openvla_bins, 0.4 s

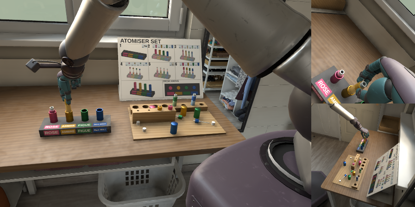R -307 -15 744, -11 85 52, -52 -50 70, 9, tips 15 35 124, 23 60 125, 6 59 125, -10 43 56, -22 41 51. Camera 479, 7 -88 -47

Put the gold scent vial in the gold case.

127 149 139 128 128 128 0 128 128 128 128 128 128 128 128 128 128 128 128 128 128 128
